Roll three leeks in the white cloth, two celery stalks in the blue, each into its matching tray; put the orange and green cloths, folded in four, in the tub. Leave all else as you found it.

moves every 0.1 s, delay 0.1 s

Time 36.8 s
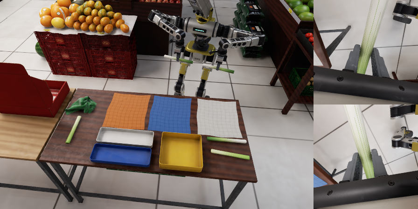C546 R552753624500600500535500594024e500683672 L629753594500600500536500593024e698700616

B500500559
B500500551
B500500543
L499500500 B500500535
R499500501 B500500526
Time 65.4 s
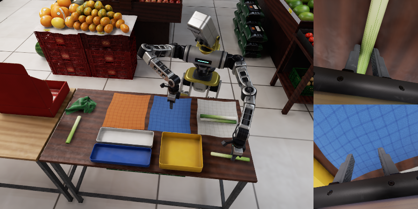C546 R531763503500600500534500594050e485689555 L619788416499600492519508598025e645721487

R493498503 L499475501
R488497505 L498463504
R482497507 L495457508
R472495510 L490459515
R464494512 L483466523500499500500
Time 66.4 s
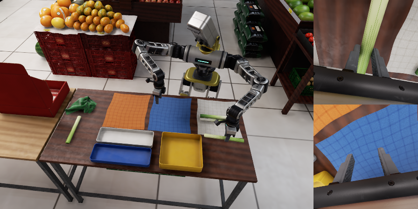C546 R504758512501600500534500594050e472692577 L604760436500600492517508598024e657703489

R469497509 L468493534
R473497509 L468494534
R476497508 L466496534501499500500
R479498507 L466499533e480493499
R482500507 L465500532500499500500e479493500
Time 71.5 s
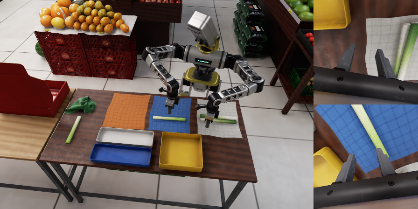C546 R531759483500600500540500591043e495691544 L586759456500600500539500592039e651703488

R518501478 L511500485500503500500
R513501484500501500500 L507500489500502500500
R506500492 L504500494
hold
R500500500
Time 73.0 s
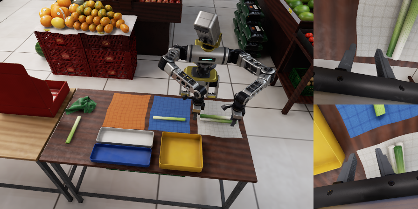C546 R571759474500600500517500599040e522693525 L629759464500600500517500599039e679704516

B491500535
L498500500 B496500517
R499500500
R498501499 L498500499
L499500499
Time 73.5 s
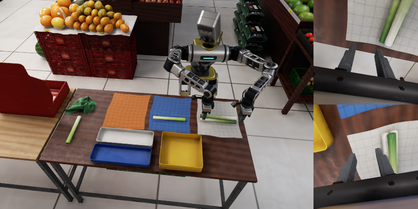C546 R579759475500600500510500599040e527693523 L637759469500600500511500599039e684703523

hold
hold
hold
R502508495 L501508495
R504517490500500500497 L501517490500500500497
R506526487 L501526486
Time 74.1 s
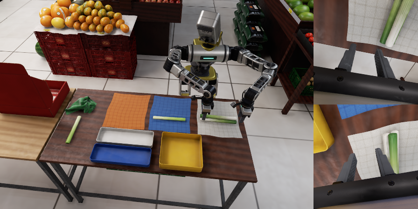C546 R580761473500600500510500599040e529695521 L637761467500600500511500599039e682705522

R506531486 L502531484
R505535488 L501535486
R503535490 L501536489
R502532493 L500532493
R500528495 L500528495
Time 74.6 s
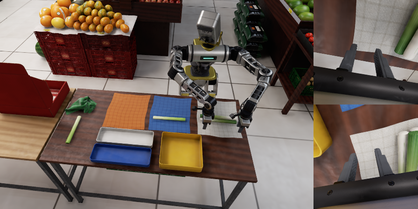C546 R582779467500600501510499599037e536707518 L638779460500600501510499599036e677715519

R499522497 L500522497
R500516499 L500516499
R501509499 L500508499
hold
hold
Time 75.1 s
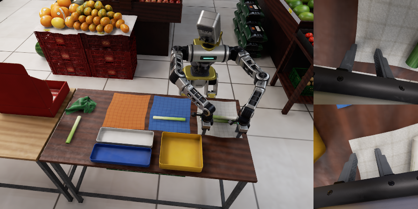C546 R582788465500600500510500599037e537712518 L638788459500600501510499599036e675719519

hold
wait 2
R500501500 L500501500
R500502500 L500502500
R500503500
R500504500500500500497 L499501500
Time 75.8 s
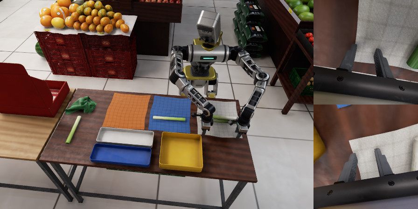C546 R582788465500600500510500599037e537712517 L638788459500600500510500599036e675719519

R500504501500500500490 L499502500
R500504501500500500496 L500503500500500500494
R500504502 L500502502
R500504503501500500494 L500503503500500500490
R500504504 L501503503
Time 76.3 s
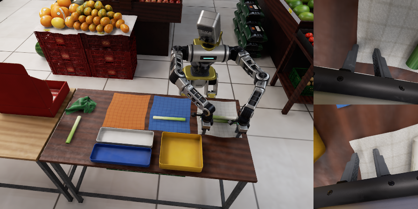C546 R582788466500600499510501599024e537712518 L638788459500600500510500599027e676719519

R500504504501500500494 L501503503501500500490
R500504504 L501503504
R500504504501500500494 L501503504501500500495
R500503505 L502504504
R500504505501500500496 L502504504500500500496
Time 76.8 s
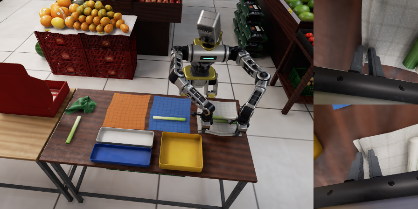C546 R582788468500600500510500599012e535711518 L638788461499600500511500599012e677719520

R501504504 L501504504
R501504504501500500495 L501504504501500499495
R500504504 L502504504
R500504504 L502504504
R500504504
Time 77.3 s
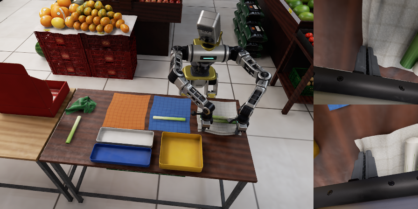C546 R583788469500600500510500599002e534711518 L638788462500600500511500599002e679719520

hold
hold
hold
R500497502 L501498503
R500490503 L501491505
R501482504499500501500 L502482507499499500500
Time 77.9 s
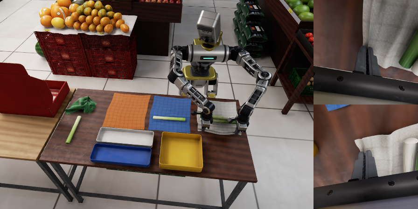C546 R583787470500600500510500599002e534709518 L638788463500600500511500599002e680718521

R501478507497500501500 L501477510497499500500
R501478511495500501500 L502478512496500500500
R501480514494500500500 L502480514495500501500
R502483517493500501500 L502483516493500501500
R503485519492500501500 L502485518492500501500
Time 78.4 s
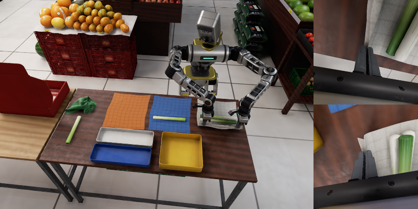C546 R583776475499600492510508599002e528698521 L639776470499600492510508599002e691711526

R502487520492500501500 L502488520492500501500
R502490522492500501500 L502490522492500501500
R502495523491500501500 L502494523491500501500
R503499523490500501500 L503498523490500501500
R502502520491500501500e503485505 L502502520491500501500
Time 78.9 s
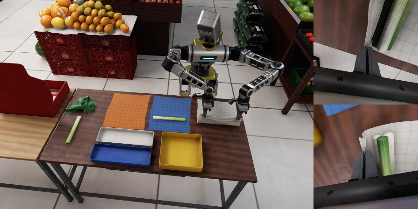C546 R584771486497597477510523597002e524690524 L640771480498597477510523597002e700708533

R502503517493500501500 L502504517492500501500
R502504513494500501500 L501505513494500501500
R501504510496500500500 L501504509496500500500
R500502505498500500500 L501502505
L500501502
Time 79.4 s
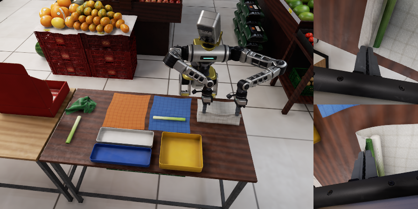C546 R585773495496593464510536593002e526685526 L641773489497593464510537593002e707710539

hold
hold
hold
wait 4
R501502502498500500500 L500502502498500501500
R501504505496500500500 L500504505496500501500
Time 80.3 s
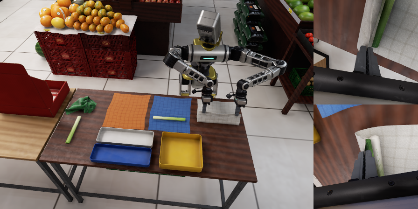C546 R585773495496593464509537593002e526685526 L641773489497593464510536593002e707710539

R501505506494500501500 L501506506494500501500
R501506506494500501500 L500507506494500501500
R501508506495500500500 L500507506495500501500
R500508505497500500500 L500507505496500500500
R500506504498500500500 L500506503
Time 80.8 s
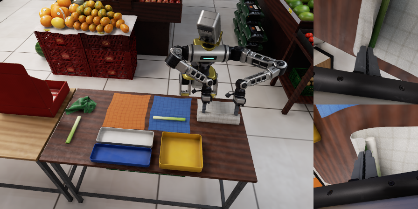C546 R586776498495589454509546588002e530686524 L641776492495589455509546589002e710713542

R500505502 L500505502499500500500
hold
hold
hold
R501504505501500500517 L501504504501501500517e500499501
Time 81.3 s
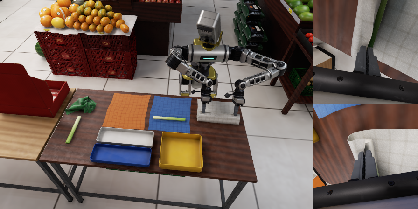C546 R586778499495588453509547588002e530687524 L641778493495588453509547588002e710714542

R501508509502501500520e506501499 L502508509502501500520e502499502
R501510511504500500500e505503498 L502509511504500500500
R501510510505500500500 L501510511505500499500
R501510511507500499500 L501511511507500499500
R502508512507500499504 L501509512508500499504
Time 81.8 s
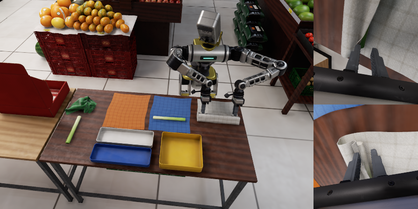C546 R586782503495591458510542590022e532688523 L642782497495591458510542590022e710714542

R502504513507500499500 L502504513508500499500
R501499514508500499504 L502499514508500499504
R501494513508500499500 L501493513507500499500
R501492510506500500500 L500491510505500500500
R501494506503500500500 L500494505503500500500
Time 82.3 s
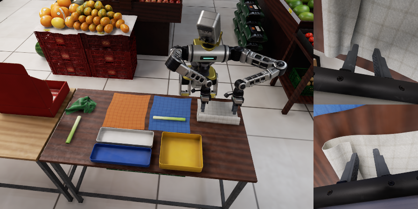C546 R587782511497596472510528596030e529689523 L642782505497596472511528595030e711713543

hold
hold
hold
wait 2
R500501499
R499501499
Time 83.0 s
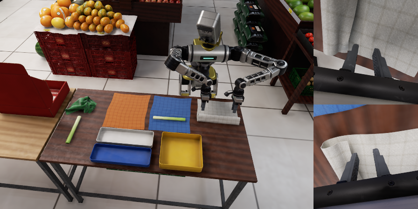C546 R587781512497597474510526596030e529689524 L642781506497597474510526596030e711712543

hold
R500500500
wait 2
R501500509503500500500 L502500509503500500500
R503500519506500499503 L504500519506500499503
R505500527508500499500 L506500528508500499500
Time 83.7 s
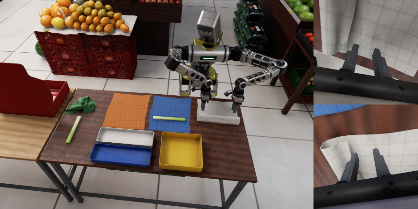C546 R587782514497597477510523597030e528689523 L643781509497597477510523597030e712712544

R506500532511500499500e502501499 L507500533510500499503
R506501534513500499500e501504498 L507501535513500498500
R506502533513500498500e500507498 L507502533514499498500
R505507526509500499500 L506507526509499499500
R504512519505500499503 L504513519504500499500
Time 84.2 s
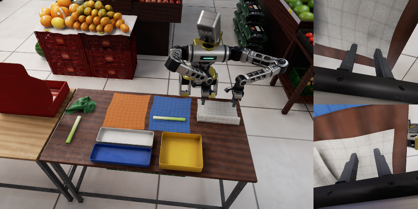C546 R590782531500600497511503599033e530692522 L647782526500600497510503599036e715713548

R503513512 L503514512502500500500
R501512507 L501512507e500503501
R501507503 L501507504e500498500
Le500499500
hold
